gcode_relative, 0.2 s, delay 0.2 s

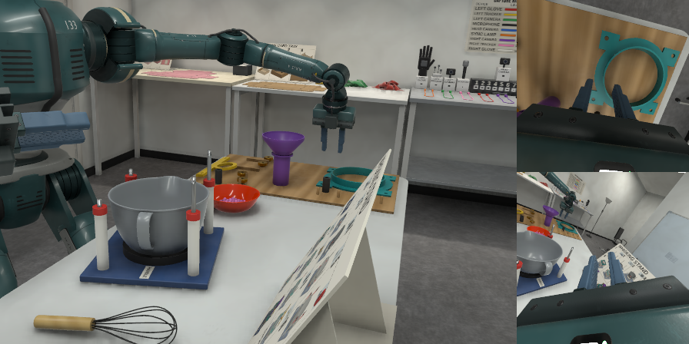R 569 -218 307, 24 97 -1, 69 -16 71, 20. L 439 665 108, -8 22 -97, 95 32 -1, 35. Base. Camera 1096 -540 439, -58 76 -29, 79 62 4

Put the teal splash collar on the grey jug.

G4 P0
